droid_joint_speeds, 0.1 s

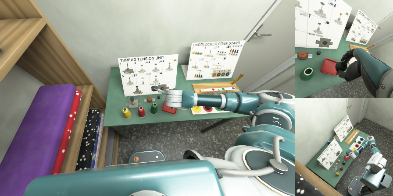R joints 55 56 -89 128 -158 96 -67, 422 -188 176, 0 0 -100, 80 -59 0, 31, tips 15 24 124, 24 70 125, 6 70 126, -10 43 56, -22 42 51. Torso joints 833. Base. Head -5 60. Camera 119 -10 758, 50 -4 -87, -9 -100 0

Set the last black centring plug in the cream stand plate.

[-0.13, 0.44, 0.16, -0.20, 0.20, -0.20, 0.35, 0.83, 0.000, 0.000, 0.000, 0.000, 0.000, 0.000, 0.000, 0.000, 0.000, 0.000, 0.000, 0.000, 0.000, 0.000, 0.000, 0.000, 0.000, 0.000, 0.00, 0.00, 0.00]
